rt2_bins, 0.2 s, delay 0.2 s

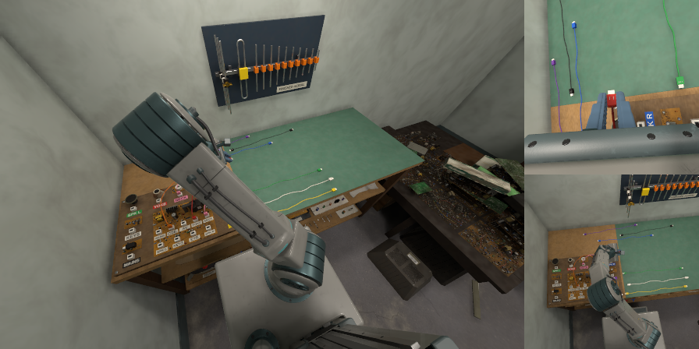R 569 59 165, 31 -51 -80, -93 3 -38, 13. Base. Camera -6 122 745, 58 -23 -78, -37 -93 0

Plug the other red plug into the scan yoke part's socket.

0 111 147 140 146 112 112 255 128 128 128
